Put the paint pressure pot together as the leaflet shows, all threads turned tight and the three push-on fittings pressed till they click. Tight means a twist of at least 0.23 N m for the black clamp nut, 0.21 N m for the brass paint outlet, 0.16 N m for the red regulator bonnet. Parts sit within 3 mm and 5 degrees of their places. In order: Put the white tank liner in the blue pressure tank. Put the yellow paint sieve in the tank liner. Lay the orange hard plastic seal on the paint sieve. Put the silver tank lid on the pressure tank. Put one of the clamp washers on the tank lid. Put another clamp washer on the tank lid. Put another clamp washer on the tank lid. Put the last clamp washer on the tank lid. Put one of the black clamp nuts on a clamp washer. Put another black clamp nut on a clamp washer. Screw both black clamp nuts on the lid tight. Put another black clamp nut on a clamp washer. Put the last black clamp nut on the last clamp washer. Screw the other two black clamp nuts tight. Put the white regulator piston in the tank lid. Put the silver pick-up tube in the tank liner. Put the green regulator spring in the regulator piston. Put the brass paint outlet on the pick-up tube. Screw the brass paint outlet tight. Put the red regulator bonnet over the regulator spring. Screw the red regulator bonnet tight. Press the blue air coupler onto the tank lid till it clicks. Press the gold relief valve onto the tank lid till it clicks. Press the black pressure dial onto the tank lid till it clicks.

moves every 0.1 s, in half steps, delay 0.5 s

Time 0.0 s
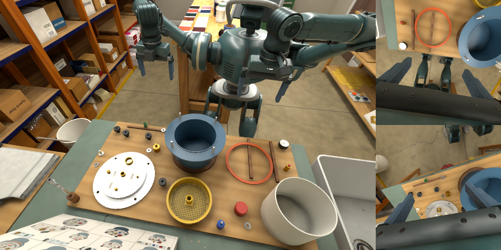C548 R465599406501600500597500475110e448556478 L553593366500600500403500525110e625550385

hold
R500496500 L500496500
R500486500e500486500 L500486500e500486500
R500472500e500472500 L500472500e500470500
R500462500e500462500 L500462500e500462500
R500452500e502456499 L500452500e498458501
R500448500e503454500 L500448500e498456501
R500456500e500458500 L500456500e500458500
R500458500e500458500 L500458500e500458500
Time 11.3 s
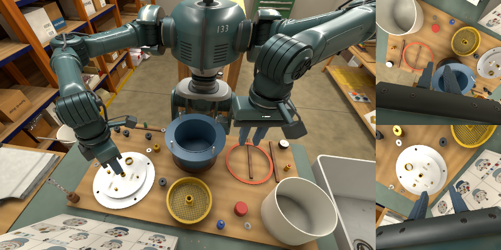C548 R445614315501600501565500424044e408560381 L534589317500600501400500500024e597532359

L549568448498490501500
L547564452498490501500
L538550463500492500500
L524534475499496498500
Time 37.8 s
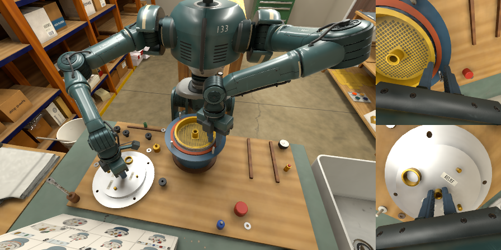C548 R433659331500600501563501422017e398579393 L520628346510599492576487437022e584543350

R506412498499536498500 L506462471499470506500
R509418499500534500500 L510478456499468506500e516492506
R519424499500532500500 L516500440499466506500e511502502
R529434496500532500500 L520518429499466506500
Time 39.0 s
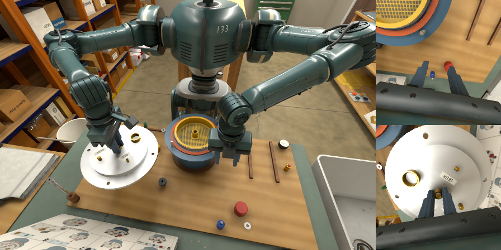C548 R444614330500600500492500400017e398561391 L527624320506600496599494485042e590545351

R578492530499534498500e532486477 L543558440500466503500
R578492533500534500500 L537562449501466504500
R576496537500534500500 L529568462500468503500
R568500537500532500500 L520570476500470503500
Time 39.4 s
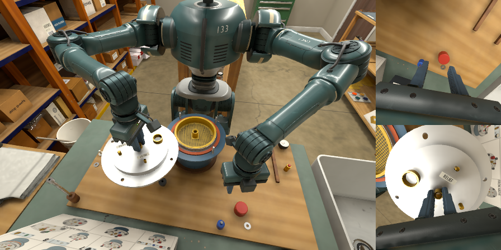C548 R462613331499600501467500406017e406559383 L535635303503600498599497511042e589554348

R558504532502530499500 L509558489500476503500
R545508525502526499500 L502538496500486500500
R528508515500518500500 L499518498500494500500
R514506509500510500500
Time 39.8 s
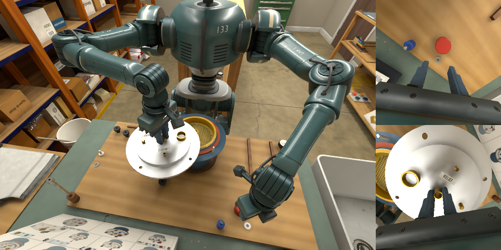C548 R479613338499600500443500418017e414557378 L544648290501600500593499537042e586565347

hold
R501496502500502500500
hold
hold
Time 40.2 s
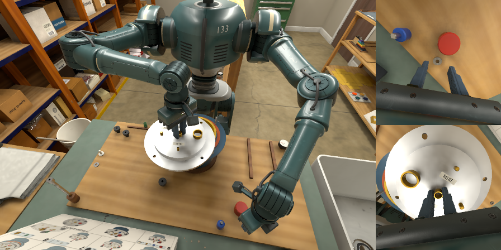C548 R490615344499600501426500433017e420556373 L545659288500600500586500551042e583574346

R505494506 L500504503500500500489
R511494515499502498500 L498510501
R520494525499504498500 L498518501499500498500
R526494533500504500500 L498522501
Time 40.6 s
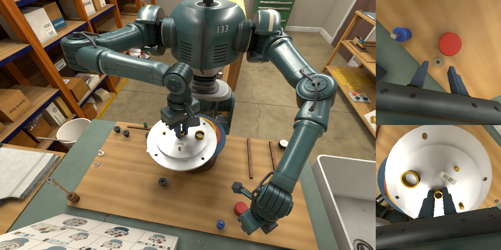C548 R492616345499600501424500435017e422557373 L545660288500600500586500551042e582574346

R530496538500504500500 L500522500
R531496539499506498500 L500518500
R528496539499506498500 L498512501
R526496536500504500500 L500506500500500500482
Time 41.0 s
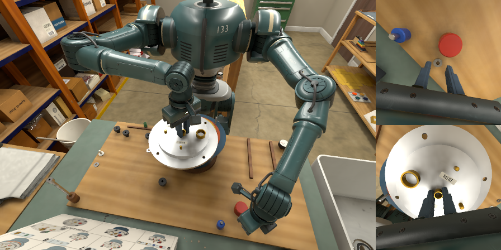C548 R493616347500600500423500437017e422557373 L545661288500600500586500551031e582575346

R521496526500502500500 L500502500
R514494517500502500500
R506494508
hold
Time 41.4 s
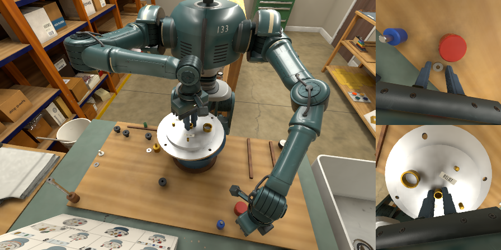C548 R500617355501600499420500440017e425556371 L545666288500600500586500551031e580578346

L500500500498500501491
hold
L501500502500500500500
hold
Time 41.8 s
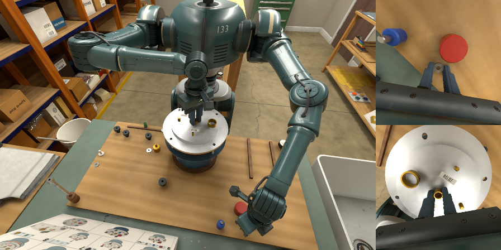C548 R503617360500600499419500442017e428556370 L545666288500600500586500551020e579579346

R500500500
R500504500
R501506502 L500500500
R501504502
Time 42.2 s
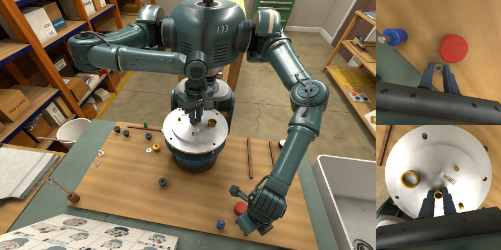C548 R503617361500600499419500442017e428556370 L545666288500600500586500551020e580579346

R500504500
R500506500
R500506500
R501506502
R500506500
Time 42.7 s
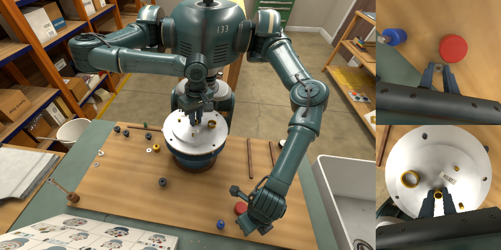C548 R503618361500600500419500442017e428557370 L545666288500600500586500551020e580579346

R500504500
R500504500
R501506502
R501506502
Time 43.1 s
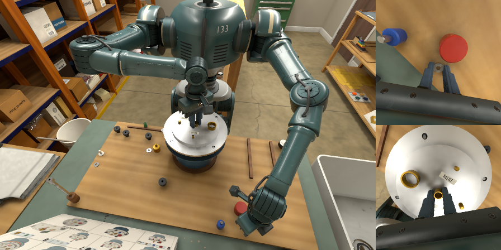C548 R503621361500600499419500442017e428558369 L545666288500600500586500551020e580579346

R500504500
R500504500
R500504500
R500502500
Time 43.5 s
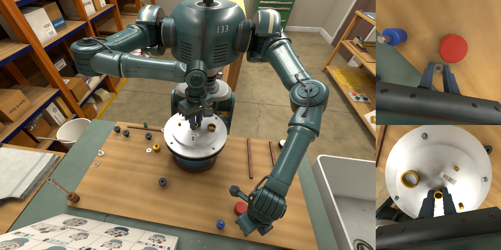C548 R503623361500600499419500442017e429559369 L545666288500600500586500551020e580579346

hold
hold
R500500503499502498515 L500486500500502500500
L500470503500506500500
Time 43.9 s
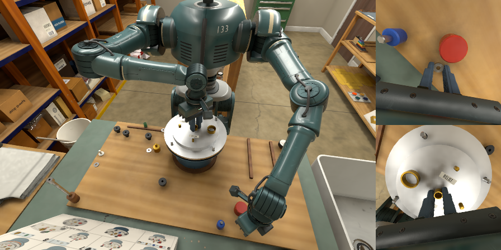C548 R503626361500600499419500442017e429561369 L545666288500600500586500551020e580579346

L498444504500516500500
R500500500 L497422510500524500500
R500492500e500498500 L496414522500530500500e535434504
R498480504500502500510e500480503 L492416537502534499500
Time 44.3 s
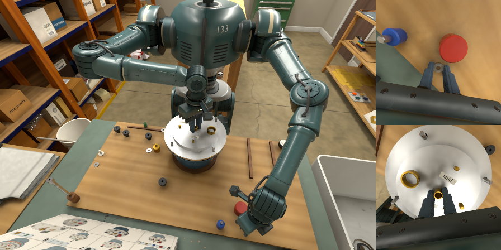C548 R503627360500600499419500442017e429561369 L545666288500600500586500551020e580579346

R487462512500506500500e487472509 L488426555503536500500
R473452517500512500500e470474517 L484440570503536500500
R449460522502516499500e449478529 L482450584500536500500
R428478530503516500500 L479460594500534500500
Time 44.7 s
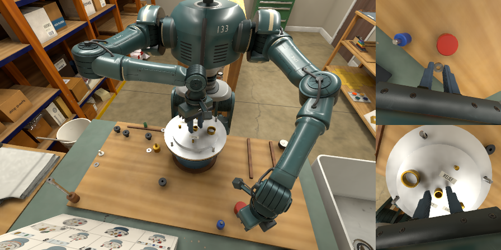C548 R503627361501600499418500442032e429561369 L545655289500600499591500541020e584571346

R419498538501514502500 L478466600503534500500
R421518544500514500500 L478468602503536500500
R430534553500514500500 L478468602503536500500
R438542562501514502500 L478466602503534500500
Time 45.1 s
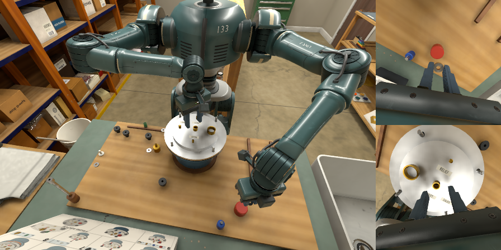C548 R501619363501600499416500446042e425556371 L542638300500600500599500515020e594557349

R445548567507512503500 L476466604502534499500e505470511
R451552569512512503500 L478468602500534500500e497468510
R456560569522516506500 L478468602501536502500e491468509
R461566562526518506500 L478468602503536500500e485474503
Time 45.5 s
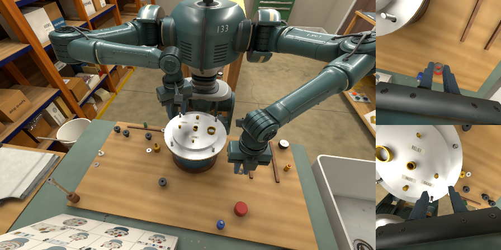C548 R486617369501600499411500455042e409556381 L538631319500600499600500491020e601550354

R471576545518522504500 L478470602502536499500e477476499
R483580527505526504500 L478476597502534499500e470476497
R493566507492522503500 L482492582503534500500
R501550494486516501500 L485508568501532502500
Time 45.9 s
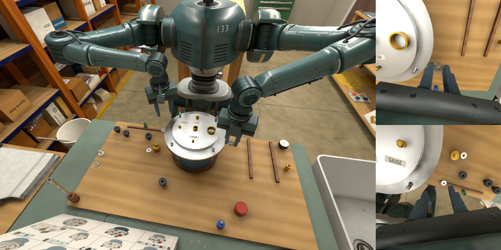C548 R471628385500600504406501466042e397562392 L533623345500600499592500462020e603543356

R505542489482514498500 L490518541501524502500
R503540488482514498500 L494520519503514500500
R505536489487514499500 L497514507500508500500
R505530489490512500500e506516495 L500504500500502500500
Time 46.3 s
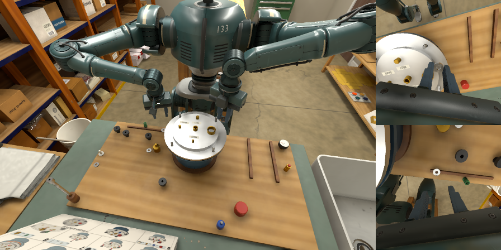C548 R465645396498599517402501482042e393572397 L528616367500600499579499438020e599537357

R501518494 L500500500
hold
R500500500
hold
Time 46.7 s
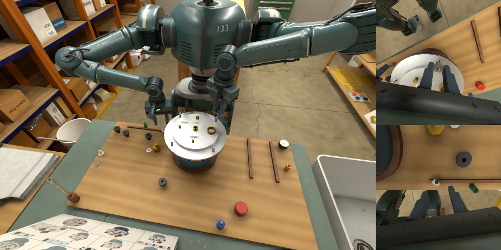C548 R465655394500600504400501494042e393579399 L526619377500600500566501425020e593538354

R500500500500500500489
R500502500 L499504496
R500504500 L495508494498500501500
R500506500 L495510494
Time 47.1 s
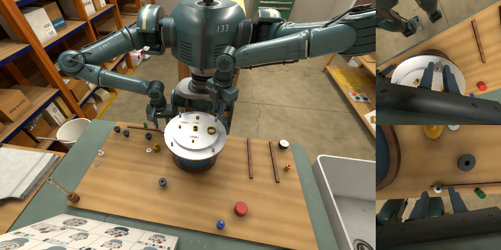C548 R466659393501600500400501500042e394581399 L526620377500600501565501424020e592538354

R501508502 L496508495
R501508502 L496508495
R500508500 L498510497
R500510500 L500510500
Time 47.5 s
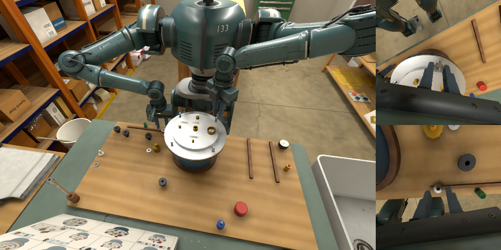C548 R466660393501600500400501500031e394581399 L525621377500600500565500424020e592538354

R500510500 L500510500
R502510499 L500512500
R502510499 L500512500
R500508500 L500510500
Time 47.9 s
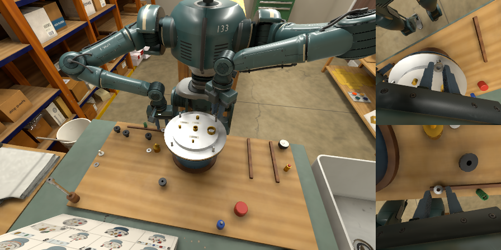C548 R466661393501600500400501500031e394582398 L524622375499600500565500424020e591540353

R500508500 L500510500
R500506500498500501482 L500510500
L500510500
R500500500500500500500 L500498500
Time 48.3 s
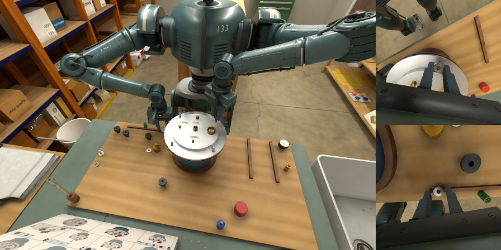C548 R466664393501600500400501500031e395583398 L524625375499600500565500424020e591541352

hold
hold
hold
hold
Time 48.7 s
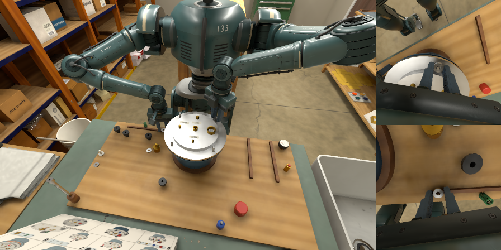C548 R466665393500600499400500500022e395584398 L524627375499600500565500424020e590542352

hold
R500500500500500500511
L500506500
L501510502
L501512502
R500500500500500500482 L500510500
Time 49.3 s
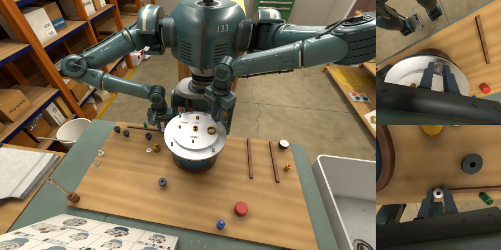C548 R466665393500600500400500500020e395584398 L524627375499600500565500424020e590542352

L500510500
L500512500
hold
L500500500
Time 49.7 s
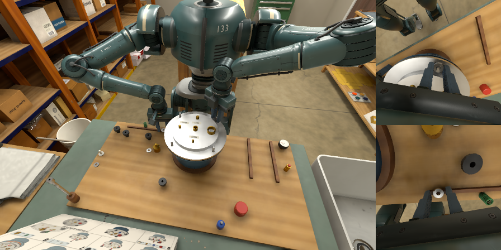C548 R466665393500600500400500500031e395584398 L525628376499600500565500424020e590543351

R500500500500500500492
hold
hold
hold
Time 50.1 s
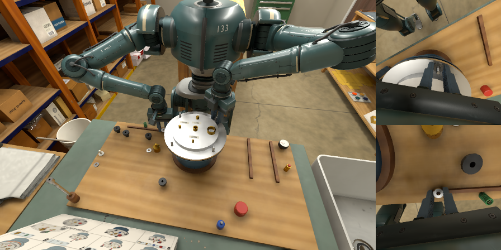C548 R466665393500600500400500500020e395584398 L525630376499600500565500424020e589545351

hold
R500500500500500500511 L500500500500500500510
hold
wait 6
R500500500500500500482 L500500500500500500519
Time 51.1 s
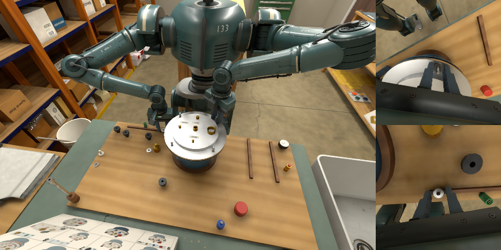C548 R466665393500600500400500500031e395584398 L525630376499600500565500424020e589545351

L502492499
L503480498
L516468491
L533458481
R500500500500500500492 L554464469
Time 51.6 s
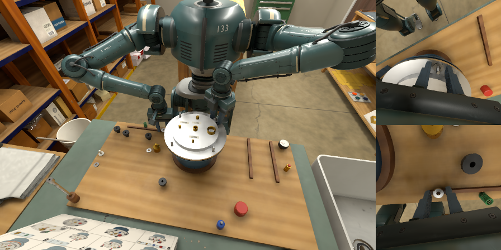C548 R466665393500600500400500500031e395584398 L525630376499600500565500424030e589545351

L571480459
L581496452
L583508450500500497500e589524552
L583512450e580524556
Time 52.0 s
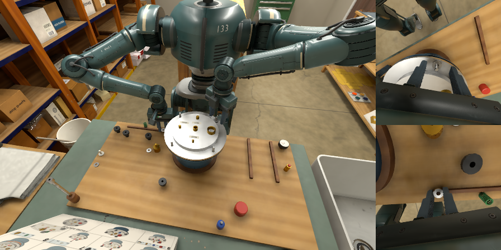C548 R466665393500600500400500500020e395584398 L526626375499600500565500424049e593542352

L581514449e574528558
L578518454
L571524459
L553526467
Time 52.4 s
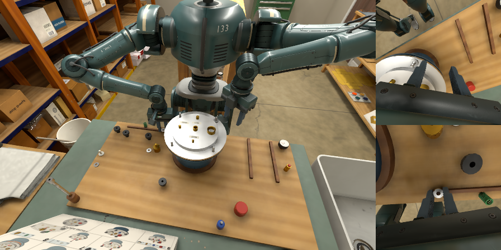C548 R466665393500600500400500500020e395584398 L541621366499600500565501424049e613544362

L530522481e516526516
L513512491e510522507
L503504498e504508502
L500500500
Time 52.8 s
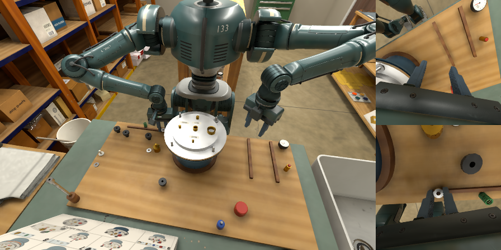C548 R466665393500600500400500500020e395584398 L559624355500600500565500424049e629550375

hold
hold
hold
R500488500500502500500
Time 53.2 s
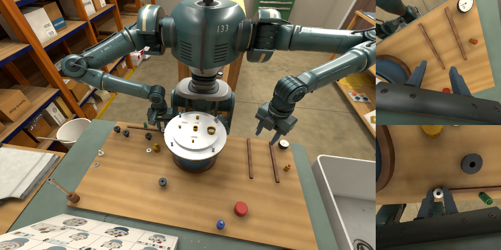C548 R466665393500600500400500500020e395584398 L567629351500600500565500424049e634556380

R497472500500506500500
R493448497504514502500
R490432497508522501500
R492434496510522500500
R495448496511518502500
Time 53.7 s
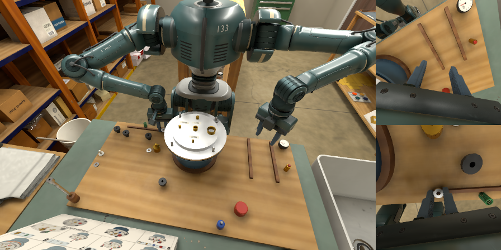C548 R466665393500600500400500500020e395584398 L567629351500600500565500424049e634556380

R495454496510516503500e499470496
R495452494507518503500e499470498
R499438481501526502500e497462500
R504428465494530502500
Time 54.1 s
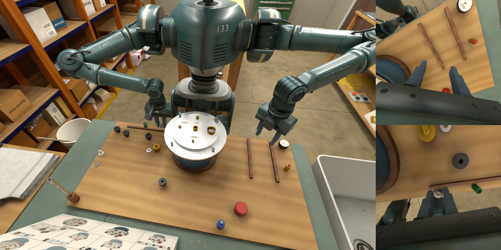C548 R464654392500600502401499510020e392579400 L567629351500600500565500424049e634556380

R515430445488532501500
R524438431484532499500
R534450421489532498500
R541462416497530500500
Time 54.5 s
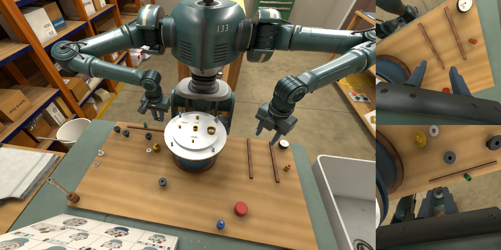C548 R463644391499600509402497522020e391573400 L567629351500600500565500424049e634556380

R546472413500528500500
R550480412500528500500
R547490415500526500500
R539498420497524500500e553494457
